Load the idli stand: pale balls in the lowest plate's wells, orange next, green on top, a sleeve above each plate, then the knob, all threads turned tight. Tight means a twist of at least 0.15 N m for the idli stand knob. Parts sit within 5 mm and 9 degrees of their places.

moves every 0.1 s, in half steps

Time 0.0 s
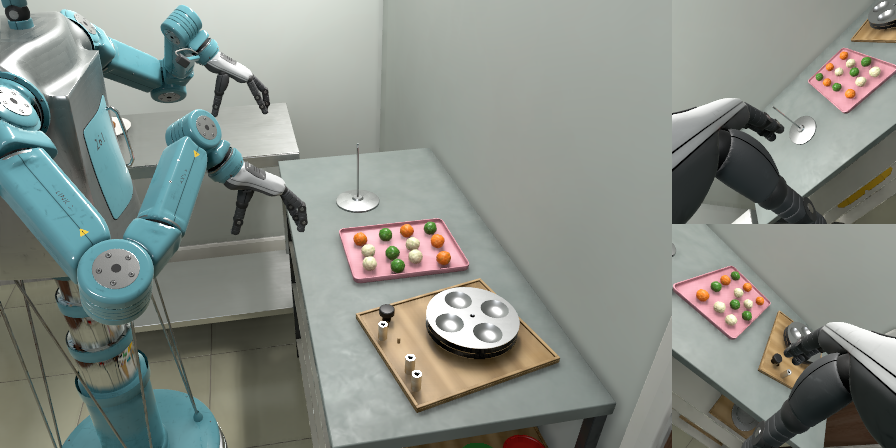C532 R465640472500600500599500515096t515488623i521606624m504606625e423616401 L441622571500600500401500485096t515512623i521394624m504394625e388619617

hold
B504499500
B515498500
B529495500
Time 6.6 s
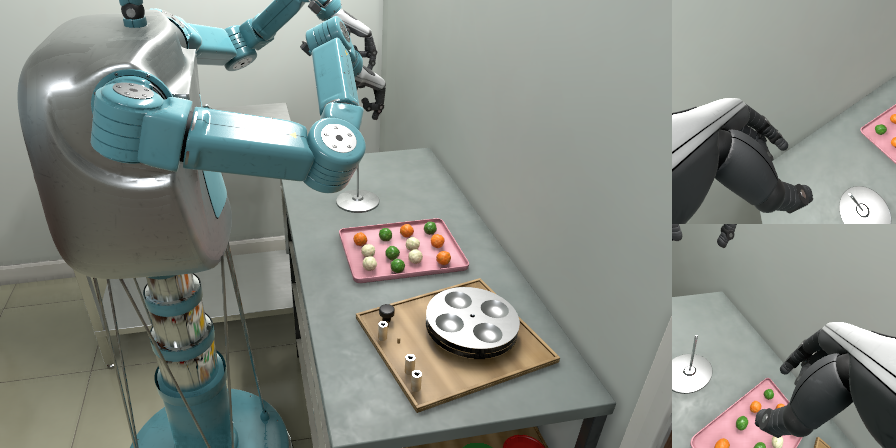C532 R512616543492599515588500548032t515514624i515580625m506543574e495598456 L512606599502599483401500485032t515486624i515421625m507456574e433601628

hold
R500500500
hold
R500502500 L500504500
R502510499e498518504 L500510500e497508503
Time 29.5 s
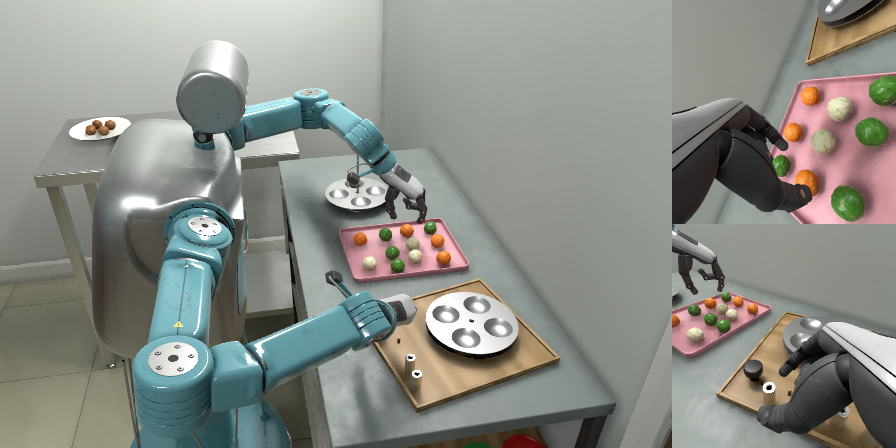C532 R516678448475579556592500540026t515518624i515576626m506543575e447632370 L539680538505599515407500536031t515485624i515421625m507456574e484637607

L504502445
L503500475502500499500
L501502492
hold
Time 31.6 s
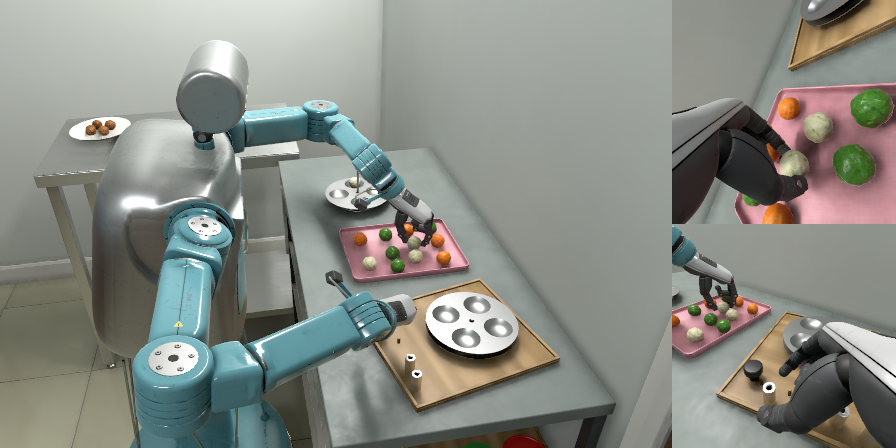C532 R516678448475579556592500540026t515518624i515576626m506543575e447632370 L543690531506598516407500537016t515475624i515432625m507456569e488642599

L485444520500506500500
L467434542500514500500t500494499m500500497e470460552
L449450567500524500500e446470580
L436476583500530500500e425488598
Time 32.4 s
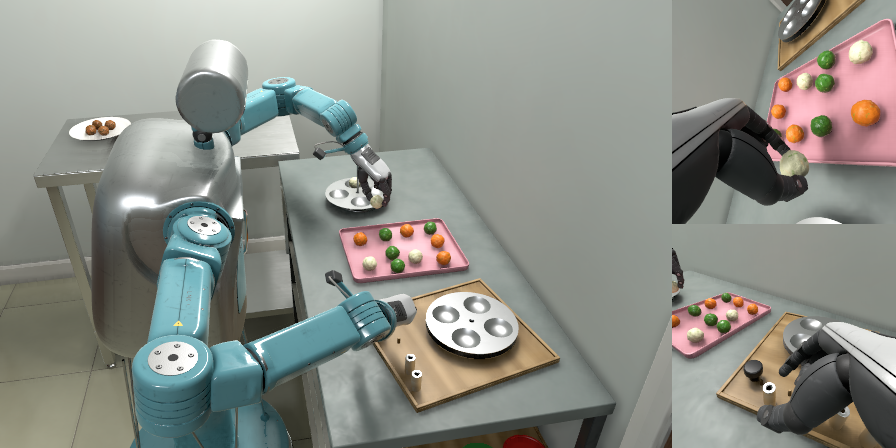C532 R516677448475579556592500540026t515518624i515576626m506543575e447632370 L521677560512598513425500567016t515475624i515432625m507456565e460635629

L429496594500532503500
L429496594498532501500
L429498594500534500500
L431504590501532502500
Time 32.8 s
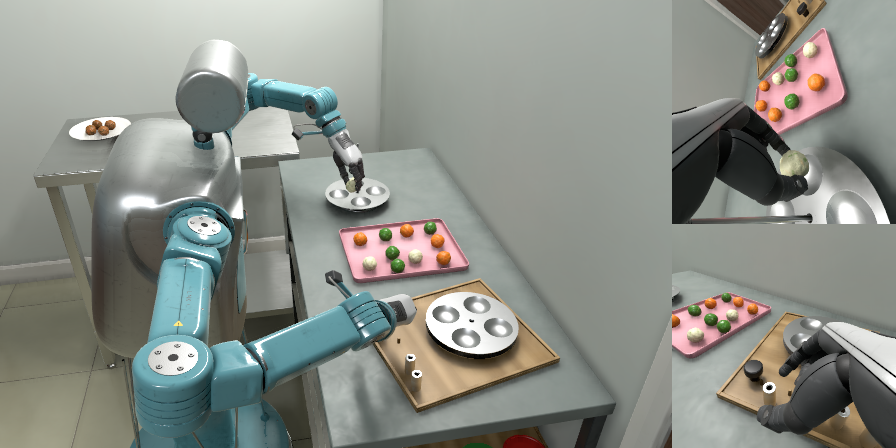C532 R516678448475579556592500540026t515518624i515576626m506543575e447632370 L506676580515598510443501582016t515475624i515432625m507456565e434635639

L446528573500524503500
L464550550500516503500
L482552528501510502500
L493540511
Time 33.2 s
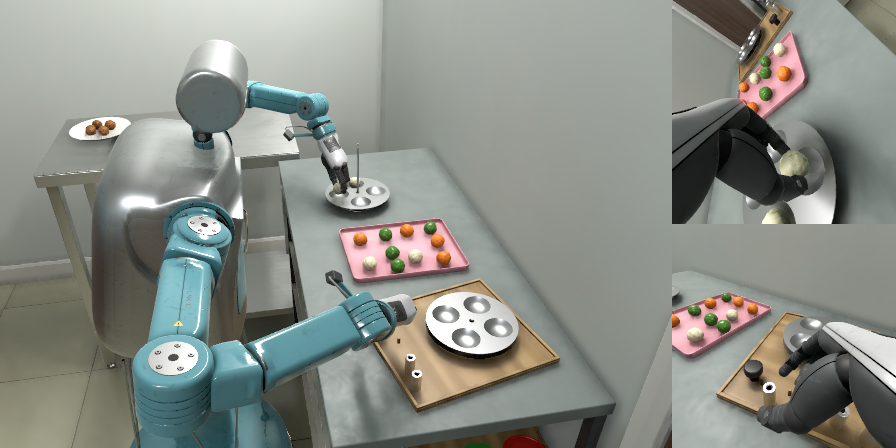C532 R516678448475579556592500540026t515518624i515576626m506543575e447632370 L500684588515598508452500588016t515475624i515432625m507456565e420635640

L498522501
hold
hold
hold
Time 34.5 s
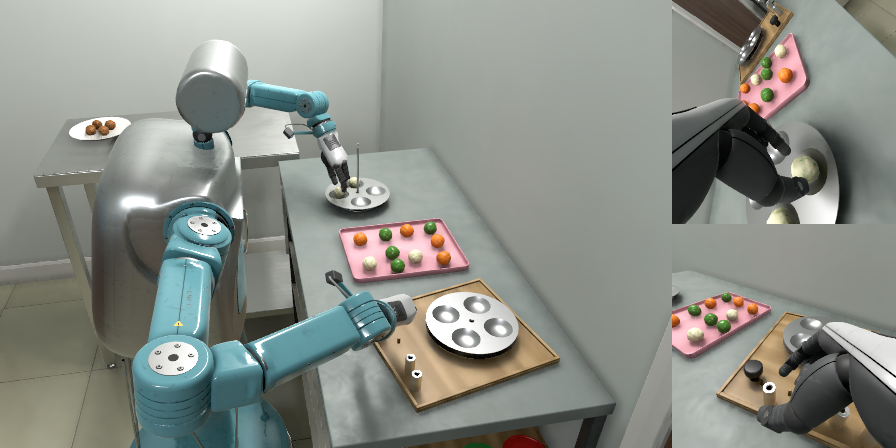C532 R516678448475579556592500540026t515518624i515576626m506543575e447632370 L500681588515598509452500588020t516478625i515429626m507456565e420635640

L510448456497496503500t500508500i500492500m500500506
L516464428497496505500m500500506
L519490407497494505500m500500505e585500490
L522504397497492505500e593494484
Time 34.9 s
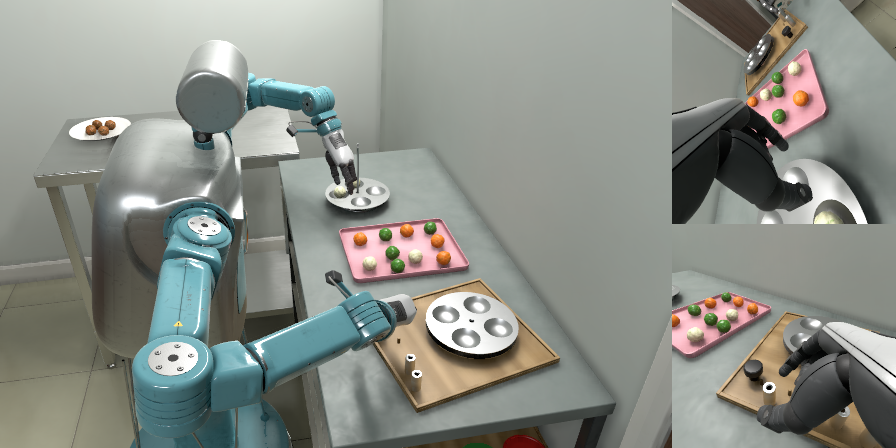C532 R516678448475579556592500540026t515518624i515576626m506543575e447632370 L502675574512599507449500586030t515484625i515422626m507456572e433635639

Re500504500 L522506397497492505500m499500502e596498479
L519508397494494505500e600502465
L521510395495494507500m500500501
L522508397494492505500
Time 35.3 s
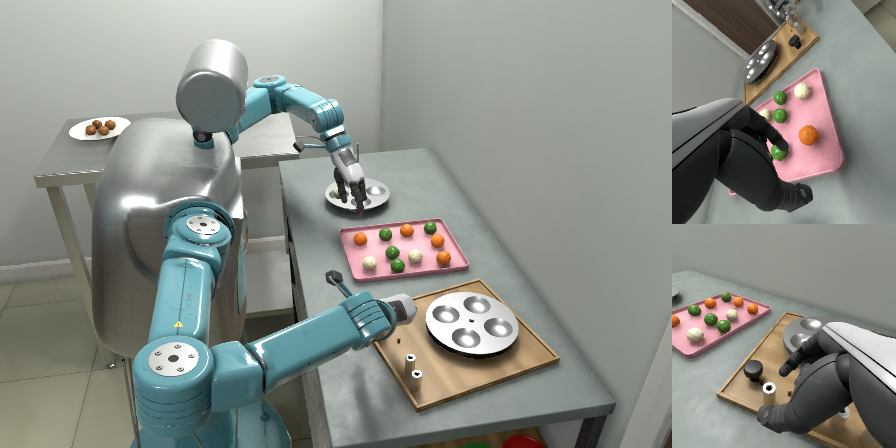C532 R516677448475579556592500540026t515518624i515576626m506543575e447632370 L507677553507600505445500584031t515485625i515422626m506456574e454635633

L521508395495492504500
L521508395495492504500
L522508397495492507500e587500426
L520508401495494507500e576498425
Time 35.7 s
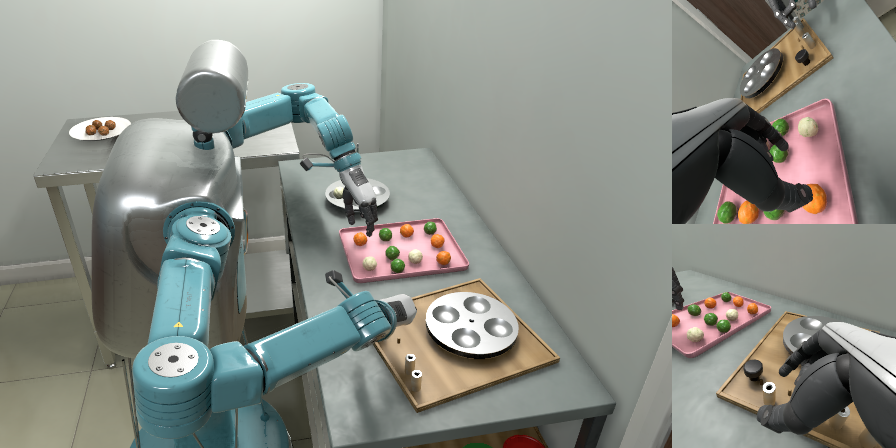C532 R516678448475579556592500540026t515518624i515576626m506543575e447632370 L511679528502600502440500580031t515485625i515422626m506456574e474636619

L518506408495494504500
L514504429497494503500
L509504454
L504502479
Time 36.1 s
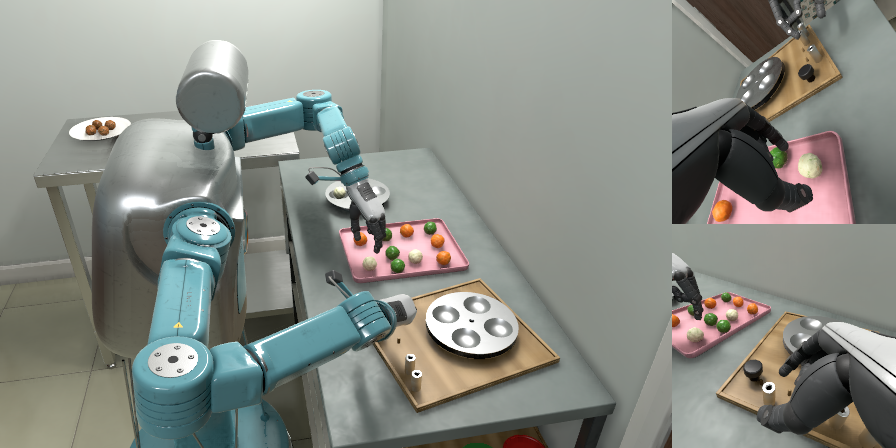C532 R516678448475579556592500540026t515518624i515576626m506543575e447632370 L514680515500600501438500578031t515485625i515422626m506456574e484636606

L501500494
hold
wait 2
L505512493t500495500i500505500
L513524487
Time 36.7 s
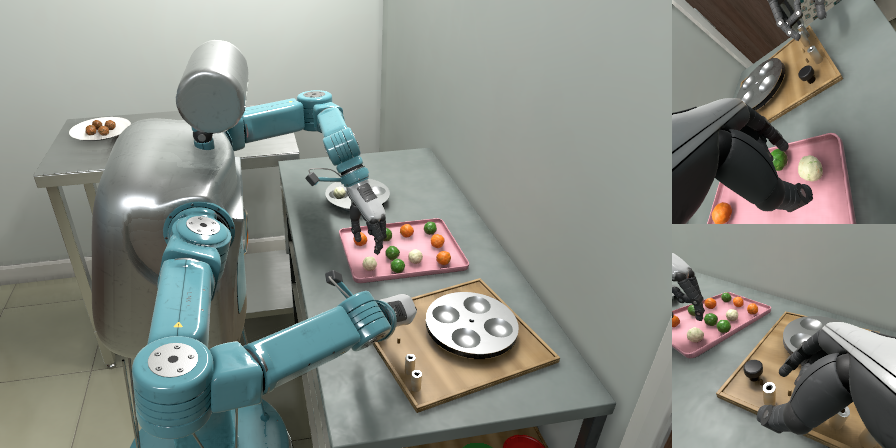C532 R516678448475579556592500540026t515518624i515576626m506543575e447632370 L514681514500600500438500578030t515484625i515423626m506456574e485637605

L513536487t500495500i500505500
L506542492t500495500i500506500
L502542499t500496500i500506500
L500536500t500495500i500506500
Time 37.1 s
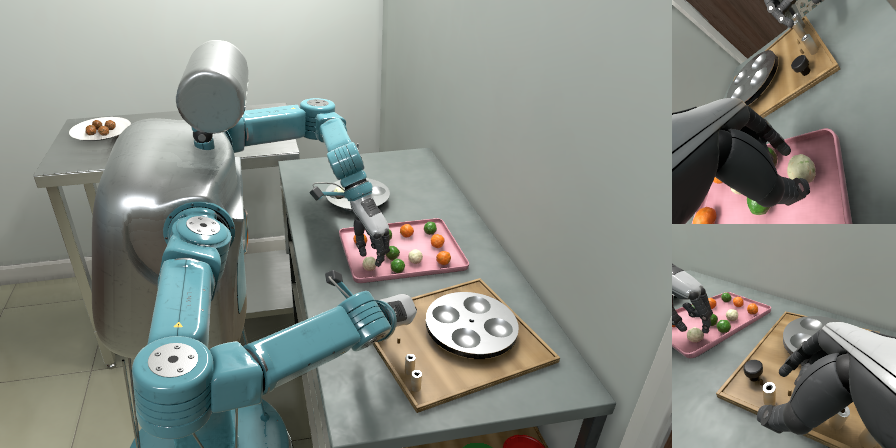C532 R516678448475579556592500540026t515518624i515576626m506543575e447632370 L516689512500600500438500578020t516478625i515430626m506456574e486642603

L500522500t500495500i500506500
Lt500498500i500504500
Lt500496499i501505499m500500499
Lt500493498i501507498m500500497
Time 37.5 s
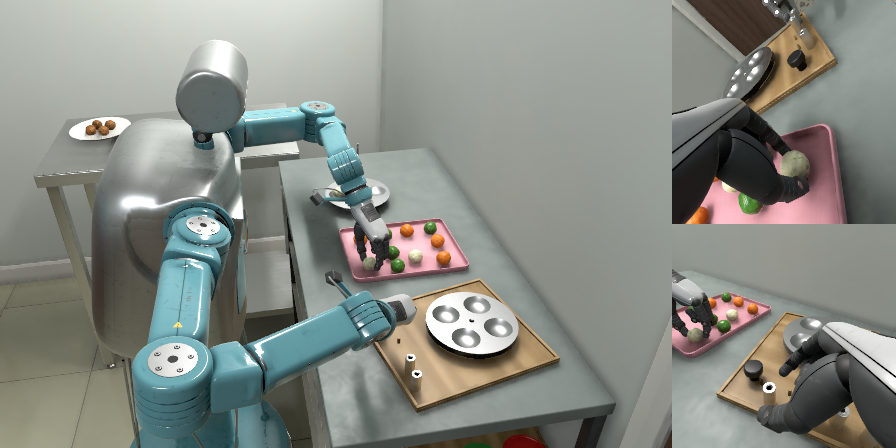C532 R516678448475579556592500540026t515518624i515576626m506543575e447632370 L516691512500600500438500578017t516477625i515433626m506456574e485644603

hold
Lt500491498i500508498m500500497
Lm500500497
L500498500m500500497
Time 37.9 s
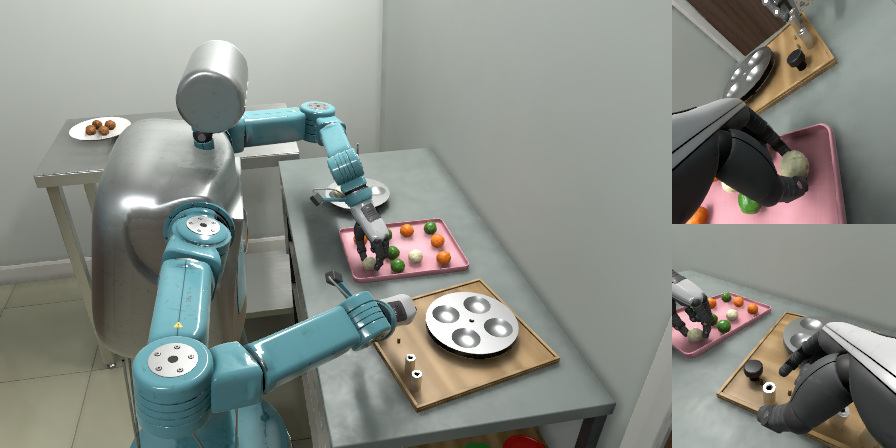C532 R516678448475579556592500540026t515518624i515576626m506543575e447632370 L516691512500600500438500578016t515476624i515434626m507456570e486644603

L500484500
L501466504m500500497
L506446523e491462520
L515434547
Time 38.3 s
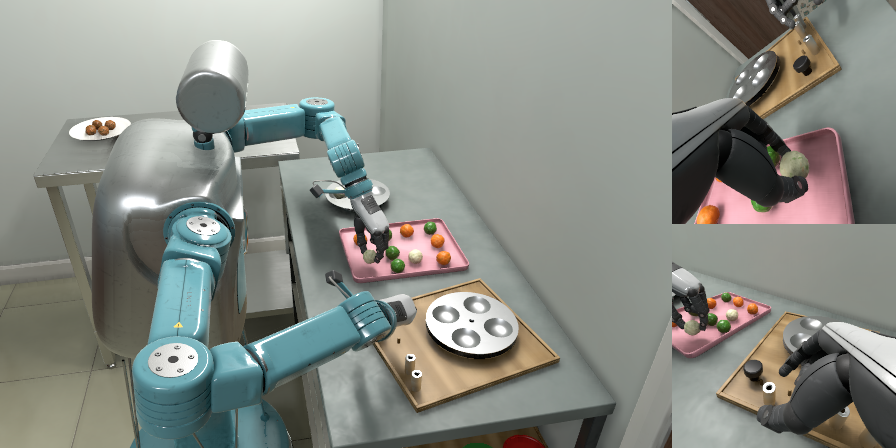C532 R516678448475579556592500540026t515518624i515576626m506543575e447632370 L516687513500600500438500578016t515476624i515434626m507456567e485640604

L523450576498500501500m500499498
L528478598
L532494608
L532496608
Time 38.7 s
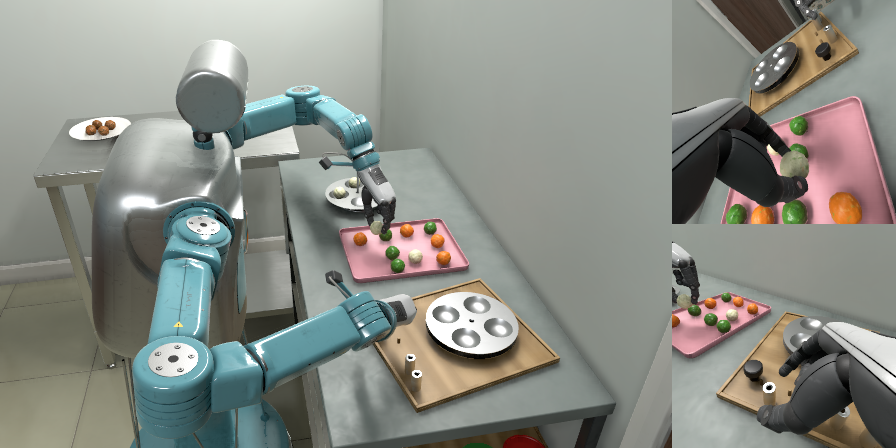C532 R516678448475579556592500540026t515518624i515576626m506543575e447632370 L521679530500600499438500578016t515476624i515434626m507455565e475637617

L530496607
L529498608e447496546
L526498611
L521496612
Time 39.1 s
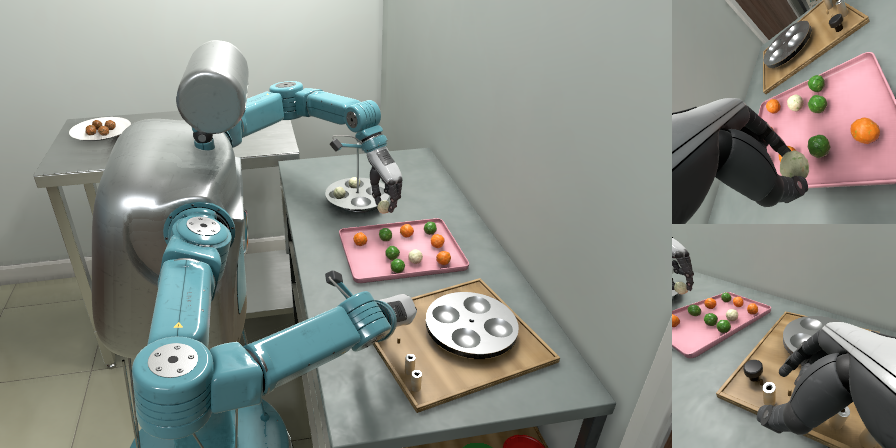C532 R516678448475579556592500540026t515518624i515576626m506543575e447632370 L527678553500600499438500578016t515476624i515434626m507455565e464637627

L510494610
L499496612
L487498611
L479504605
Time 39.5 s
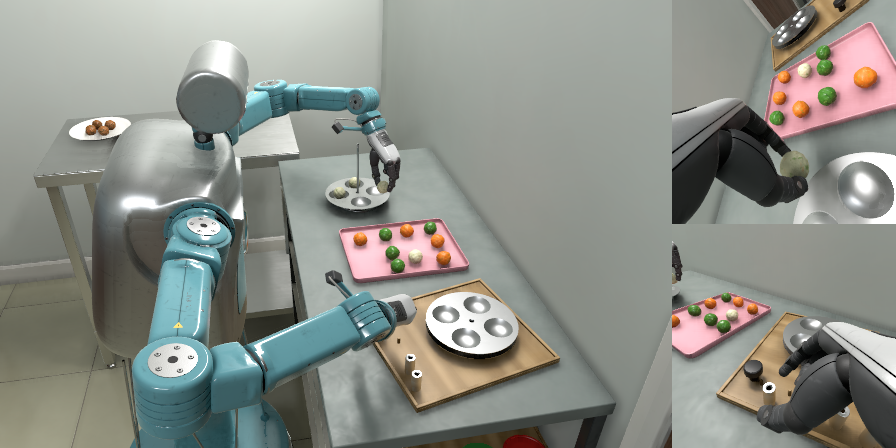C532 R516678448475579556592500540026t515518624i515576626m506543575e447632370 L528677579500600499438501578016t515476624i515434626m507455565e453638633

L479528582e450502520
L486548555
L494550528
L499538508
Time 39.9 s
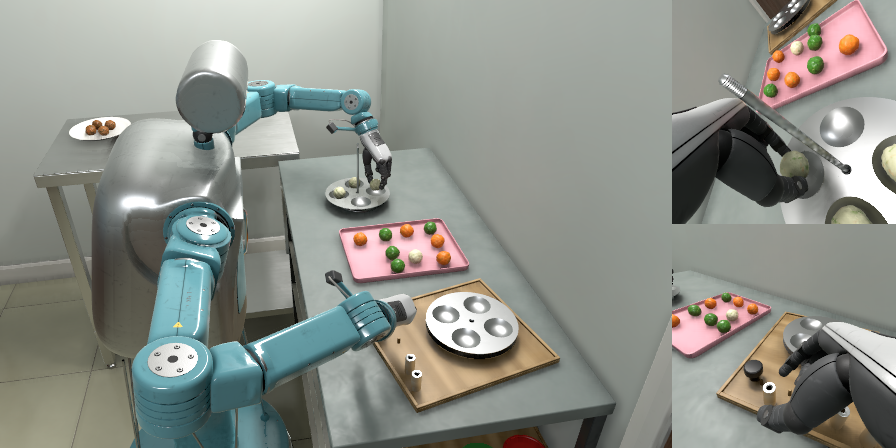C532 R516678448475579556592500540026t515518624i515576626m506543575e447632370 L525683592500600499438500578016t515476624i515434626m507455565e445639636

L500520500
hold
hold
hold
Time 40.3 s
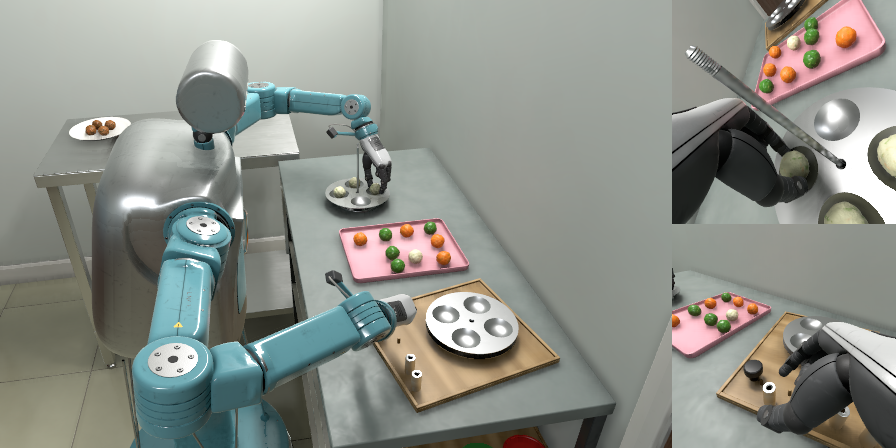C532 R516678448475579556592500540026t515518624i515576626m506543575e447632370 L525687592500600500438500578016t515476624i515434626m507455565e445640636

L500498500t500496499i500504499
L500496500t500501500i500501500
L500494500i500499500
L500492500t500501500i500498500
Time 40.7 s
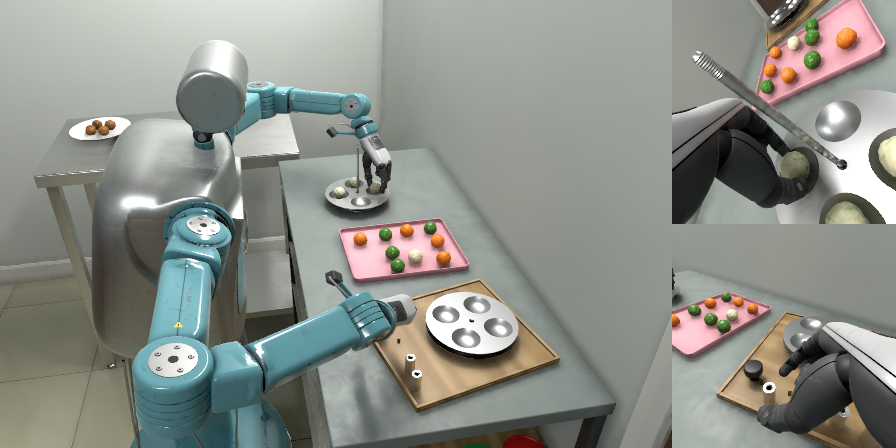C532 R516678448475579556592500540026t515518624i515576626m506543575e447632370 L525686592500600500438500578019t515478624i515432626m507455565e445640636

L500480500t500502500i500498500
L502468496t500503500i500497500
L506454479502498499500t500508500i500491500m500501504
L510448456503496497500i500490500m500501506
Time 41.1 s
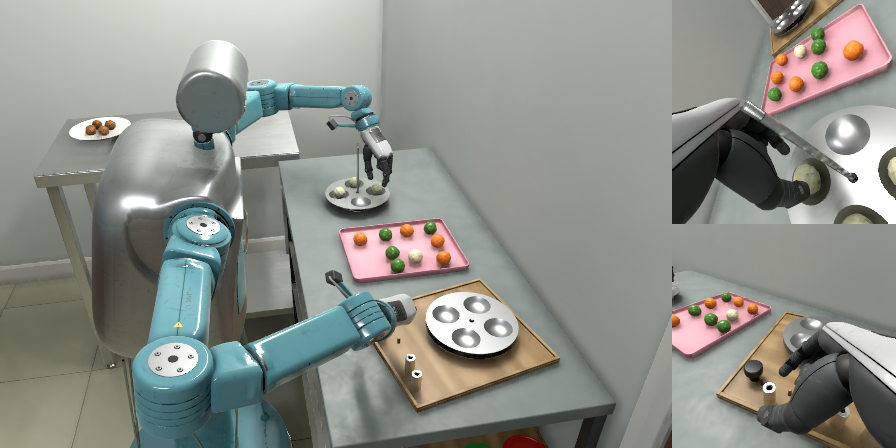C532 R516678448475579556592500540026t515518624i515576626m506543575e447632370 L526679589500600500437500577027t515483624i515426626m507456567e446638636

L517466426505496496500t500504500i500493500m500501507
L522494407505494496500m500500505e552494478
L525508397503494495500e555494473
L522510397503492495500m499500502e560494466
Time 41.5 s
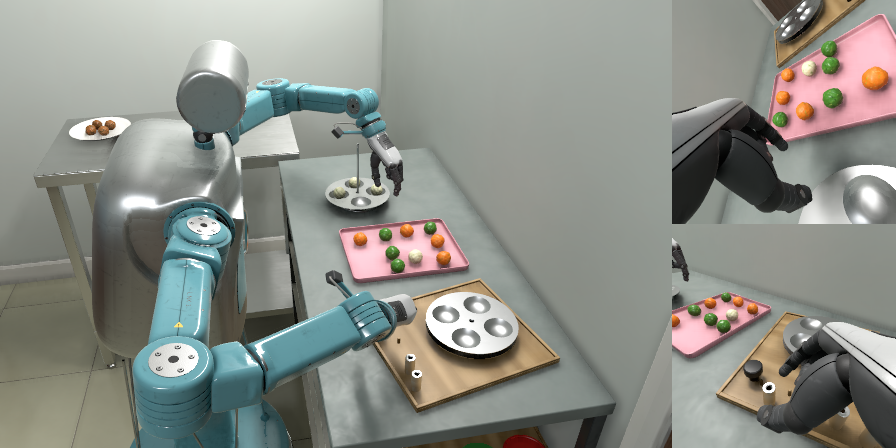C532 R516677448475579556592500540026t515518624i515576626m506543575e447632370 L531677570503600504434500575032t515485624i515421626m507456573e456637631

L519508394505492493500
L518510395505494493500m500500501
L518508395503494495500
L516506396503492495500
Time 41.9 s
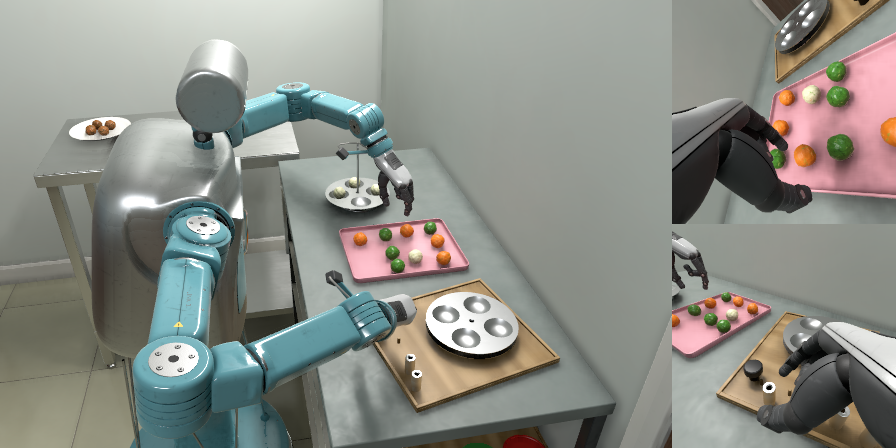C532 R516678448475579556592501540026t515518624i515576626m506543575e447632370 L534679551506600507430499572032t515485624i515421626m506456574e470636622

L515506395505492493500e568492432
L515506395505494493500e564492427
L515506398503494495500e559496421
L514506406503494495500e551498420
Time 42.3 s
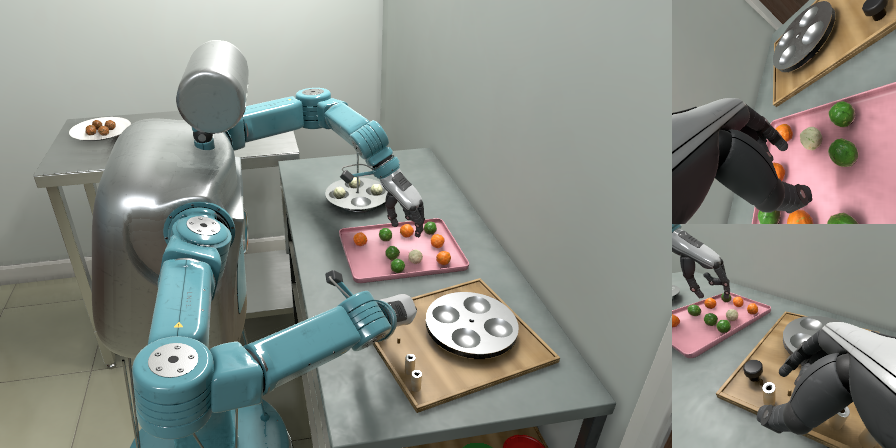C532 R516678448475579556592500540026t515518624i515576626m506543575e447632370 L537680529510599511427500568032t515485624i515421626m506456574e484635606

L512504429502494496500
L506504454
L504502479502498499500
hold
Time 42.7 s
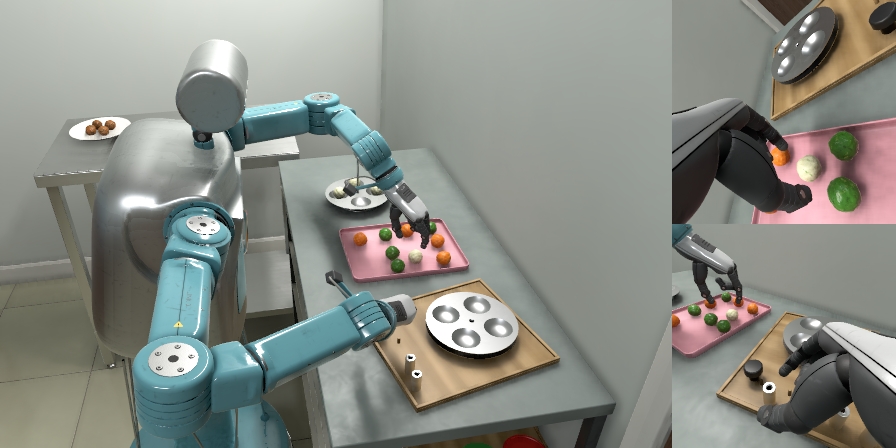C532 R516678448475579556592500540026t515518624i515576626m506543575e447632370 L539681518511598513425500566032t515485624i515421626m506456574e489635596

hold
hold
L509510495t500495500i500506500
L516522492
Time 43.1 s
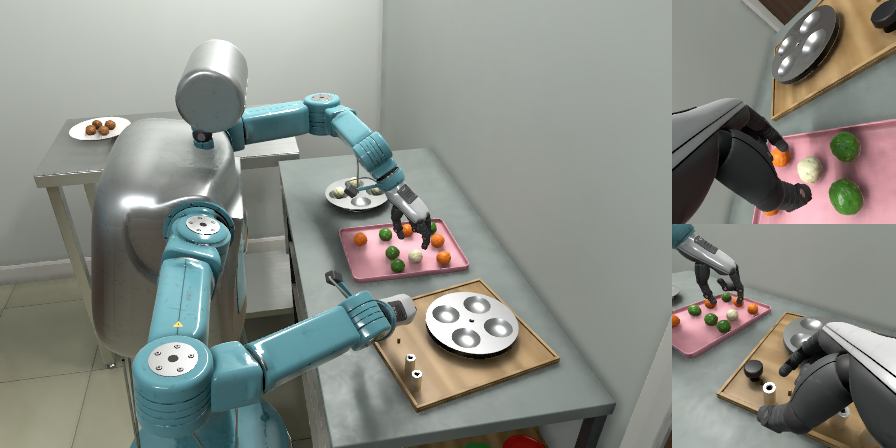C532 R516678448475579556592500540026t515518624i515576626m506543575e447632370 L540681518511598513425500566030t515484624i515422626m506456574e490635596

L519534495t500495500i500506500
L514540501t500496500i500507500
L508540504t500496500i500507500
L505534503t500496500i500507499
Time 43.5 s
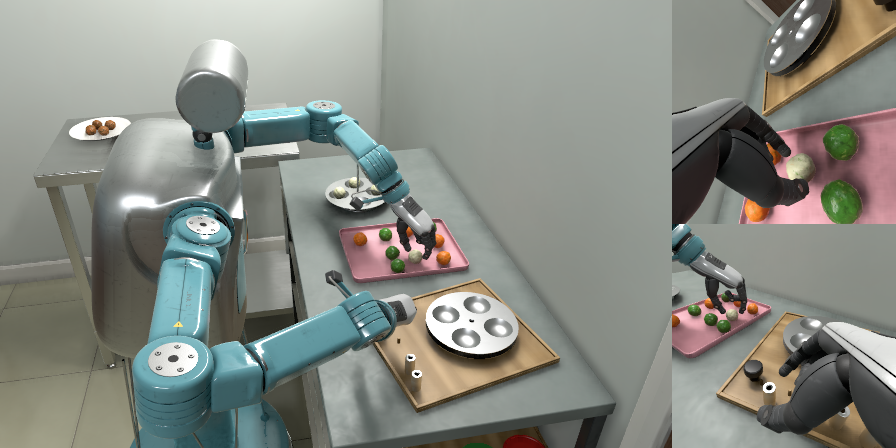C532 R516678448475579556592500540026t515518624i515576626m506543575e447632370 L543690518511598513425500566019t515478624i515432626m506456574e490640594

L503520503t500496500i500507500
L501508502t500501500i500504500
Lt501496499i501504499m500500499
Lt501493499i501507498m500500497
